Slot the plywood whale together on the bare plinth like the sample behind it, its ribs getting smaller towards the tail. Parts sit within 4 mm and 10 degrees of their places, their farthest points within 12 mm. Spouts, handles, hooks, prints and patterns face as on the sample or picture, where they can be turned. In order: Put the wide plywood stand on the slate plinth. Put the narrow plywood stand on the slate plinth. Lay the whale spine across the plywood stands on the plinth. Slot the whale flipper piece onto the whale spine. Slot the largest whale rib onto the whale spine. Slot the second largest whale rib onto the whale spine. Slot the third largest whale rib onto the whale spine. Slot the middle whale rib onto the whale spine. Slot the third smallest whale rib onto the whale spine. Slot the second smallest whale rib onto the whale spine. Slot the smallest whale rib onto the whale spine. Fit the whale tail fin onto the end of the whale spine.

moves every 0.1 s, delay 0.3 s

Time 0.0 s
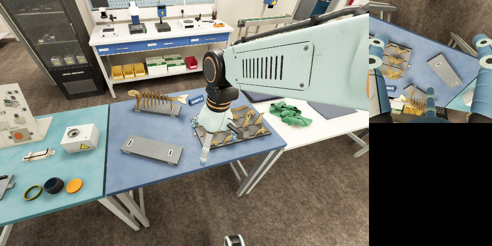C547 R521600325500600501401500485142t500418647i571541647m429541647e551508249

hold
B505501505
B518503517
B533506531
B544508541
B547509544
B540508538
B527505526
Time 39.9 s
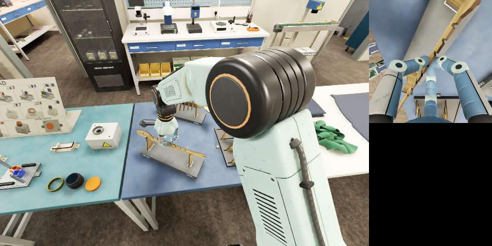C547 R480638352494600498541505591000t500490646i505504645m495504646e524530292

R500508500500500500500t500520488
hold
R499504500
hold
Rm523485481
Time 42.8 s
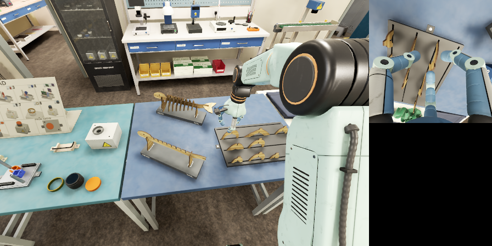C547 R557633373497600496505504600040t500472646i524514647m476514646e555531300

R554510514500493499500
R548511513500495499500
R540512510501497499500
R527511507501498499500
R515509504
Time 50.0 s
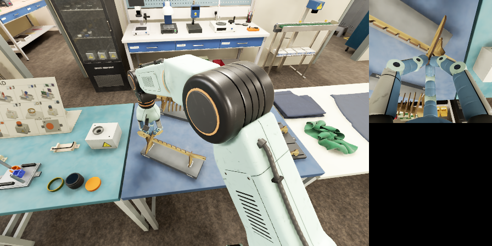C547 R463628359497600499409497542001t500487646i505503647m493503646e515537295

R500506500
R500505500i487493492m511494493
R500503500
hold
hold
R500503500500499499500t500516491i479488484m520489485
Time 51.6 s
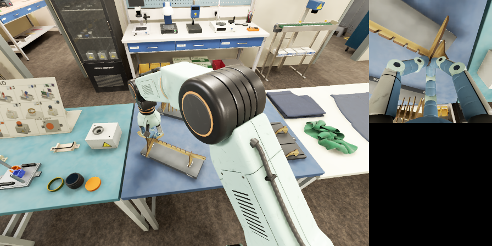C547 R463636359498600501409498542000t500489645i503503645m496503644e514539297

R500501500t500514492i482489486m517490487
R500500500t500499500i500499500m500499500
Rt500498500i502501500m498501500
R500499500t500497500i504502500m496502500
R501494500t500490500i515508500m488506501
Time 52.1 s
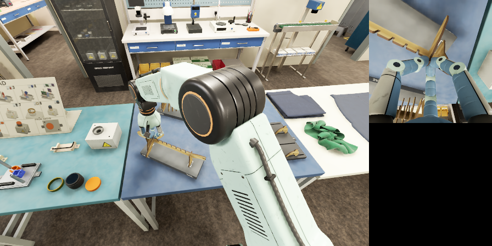C547 R463636359498600501409498542000t500488645i504503646m495503644e514539297

R504487501t500481500i523512500m484509501
R516479503500503500500t500487501m486508502
R529476506500507500500t500496501i509505501m491505501
R543480509499512500500
R553488511499517499500
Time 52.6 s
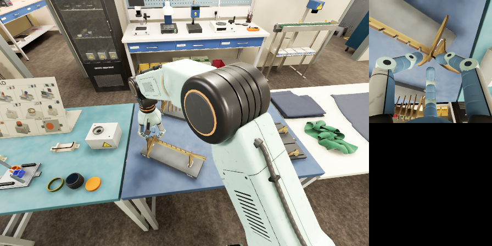C547 R466630360498600501410498543036t500471646i523513645m480512646e517536295

R557495512499519499500
R558500512499520499500m499500500
R559503512499520499500
R558505512499519498500
R558507511499519498500
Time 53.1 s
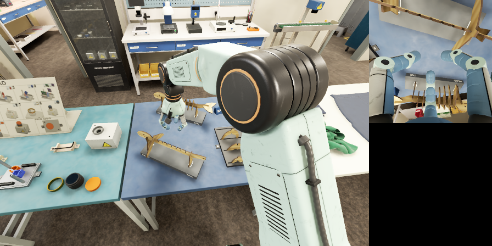C547 R495625366499600500428499569040t500472647i525514646m476514646e530529294

R558508511499520499500
R558508512499520499500
R557509512499519498500
R557511512499519498500
R556512511500519499500
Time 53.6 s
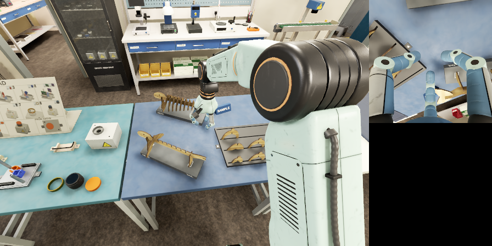C547 R527628373500600498458502591040t500472647i525514646m476514646e542529297

R550513510500514499500
R542512508500509499500
R528512505
R515510503
R506506501
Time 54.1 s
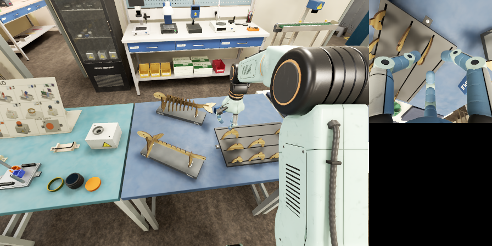C547 R555635379500600497487503599040t500472647i525514646m476514646e553534303

hold
hold
hold
R500503501t500505500i496498500m504498500
R500507501
R500511502t500505500i496498500
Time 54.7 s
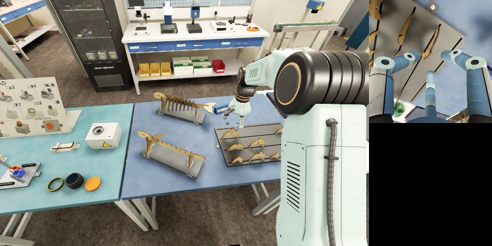C547 R560638379501600497487503599040t500472647i525514646m476514646e554535305

R499514503t500505500i496498500m504498500
R499512503t500505500i497498500
R500508502t500505500i496498500m504498500
R500504501t500505500i496498500m504498500
Rt500505500i496498500m504498500
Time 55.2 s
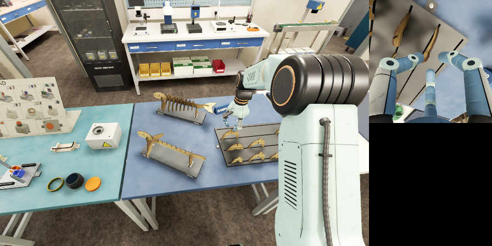C547 R559643381501600497487503599026t500480647i519511646m481511646e555538307

Rt500505500i496498500m504498500
Rt500500499i496497500m504498500
Rt500499499i496497500m504498500
Ri496497500m504497500
Ri496498500m504497500
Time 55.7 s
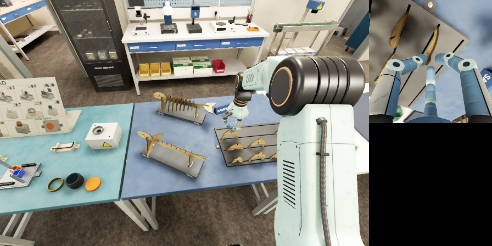C547 R559644381501600497487503599015t500485647i514508646m487508646e555539308

Ri496498500m504497500
Ri496498500m504498500
Ri496497500m505498500
Ri496497500m504498500
Rt500503499i497498498m503498498
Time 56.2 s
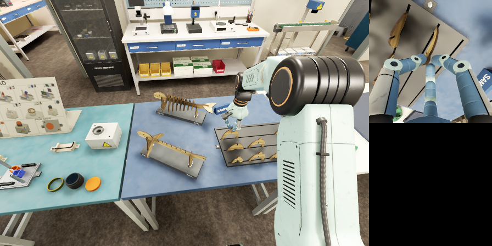C547 R559644381501600497487503599007t500484646i508505647m492504647e555539308

R500498498t500506498i493497495m507496495
R501496497t500506497i492496494m508496494
R501491496t500506498i491496495m508496495
R500488497t500506498
R500489499
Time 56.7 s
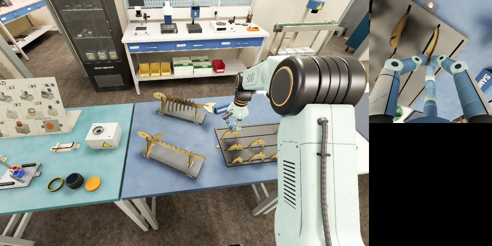C547 R560643380501600497487503599002t500486646i506503646m494502646e555538307

R500493500
R500496500
hold
hold
hold
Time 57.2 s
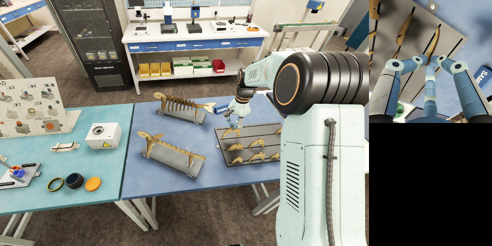C547 R560639379501600497487503599002t500486646i506503646m494502646e554536305

R499494500t500513494i483491489m517491489
R496488499t500522486i472485476m528485476
R482484496500498500500t500528480i466481466m534481466
R468482493500495500500t500527481
R455481490500489500500i469482468
R448482488500485501500
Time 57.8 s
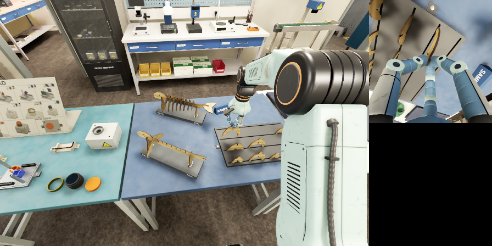C547 R558635379501600497487503599000t500488645i505502645m496502645e553534303

R446482488500483501500
R447483487499483501500
R446484487499483501500
R445483488500482501500
R446483488500482501500
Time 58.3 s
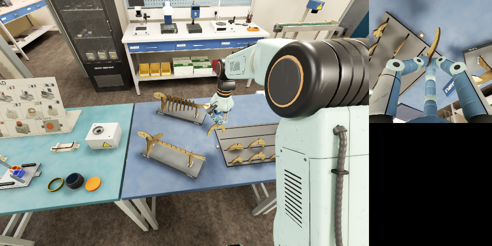C547 R532625373501600497463503593000t500489645i503502644m496502645e543528296

R445483487500483501500
R446484487500483502500
R445484487500482502500i470481469
R446485488500483501500
R446489488499483501500
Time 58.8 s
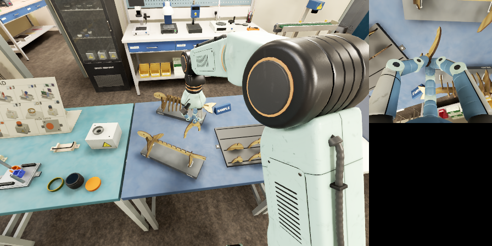C547 R502616365501600498435502576000t500489645i502503644m496502645e532526291

R448504488499482501500
R456520490500484501500
R473533494500488501500
R492538498500493501500
R500530500
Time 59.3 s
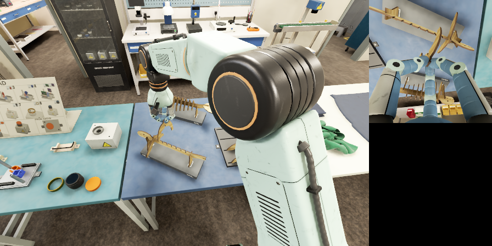C547 R472613358501600497413502550000t500489645i502503644m496502645e520531292

R501519500m534482466
R500510500
R500505500
hold
hold
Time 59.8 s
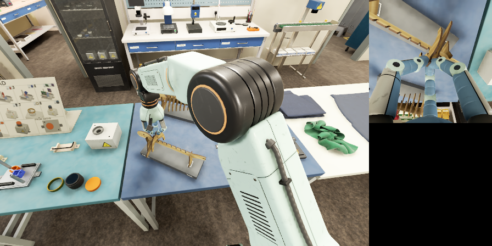C547 R468628357500600497409501542000t500489645i502503644m495501646e517535294

hold
R500500499501498500500t500524484i472482473m533483469
R500500499503495500500t500523485i474483475m532484471
R501501499505493500500t500522486i475483476m531484472
R501502498505491500500t500521487i476484477m531485473
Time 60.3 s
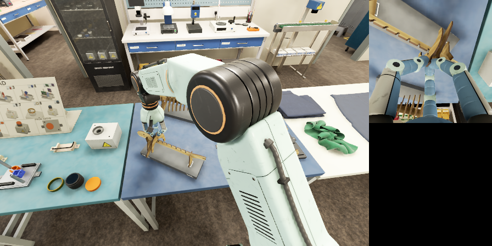C547 R468629357500600498409501541000t500489645i502503644m494501646e517535294

R501501498505492499500i477484478m529485474
R500500499503495499500i477484479m529485475
R500500499501498500500t500520488m529486475
Ri478484480
Rm530486475
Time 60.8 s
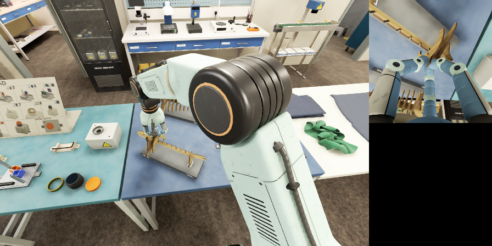C547 R468629356500600506404499529000t500488645i501503644m494501646e518532291

Rm529486476
Rt500518490i481486483m527488479
R500501500501499500500t500515492i485488487m523490483
R500501500501497500500t500512494i487489490m521492486
R500500500501497500500t500511495i489490492m519493488
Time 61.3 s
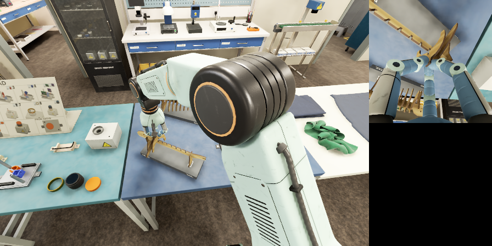C547 R468629356500600506404498528000t500488645i500504643m493500646e518532291

R499500500501498499500t500510495i491491493m518494489
R499500499500498499500t500509496i492492494m517495490
R500500499500497500500m516495490
Rt500508496i493492495m516495491
Ri493493495m515496491
